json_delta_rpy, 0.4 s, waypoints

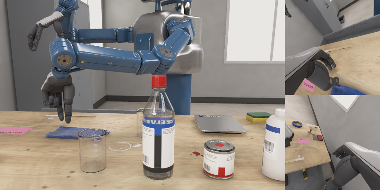R 778 -63 1225, 0 0 -100, 100 0 0, 136, tips 21 -15 175, 30 148 177, 6 149 178, -18 150 173, -40 147 146. L 860 322 945, 1 5 -100, 16 99 5, 39, tips 22 -36 177, 33 -97 178, 9 -96 178, -14 -57 94, -30 -55 85. Camera 1197 1218 1199, -62 -76 -18, -77 63 0

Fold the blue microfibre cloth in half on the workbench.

{"right": {"position": {"x": -0.7, "y": -0.3, "z": 0.5}}, "left": {"position": {"x": 16.3, "y": 25.7, "z": 34.4}, "rotation": {"roll": 2.2, "pitch": -0.2, "yaw": 20.2}, "grip": 0.29, "thumb": {"thumb_x": 0.0, "thumb_y": 0.4, "thumb_z": 0.5}, "index": {"index_x": 0.1, "index_y": -0.4, "index_z": 0.0}, "middle": {"middle_x": -0.1, "middle_y": -0.3, "middle_z": -0.1}, "ring": {"ring_x": -0.1, "ring_y": -0.7, "ring_z": -0.6}, "little": {"little_x": 0.4, "little_y": 0.0, "little_z": 0.0}}}
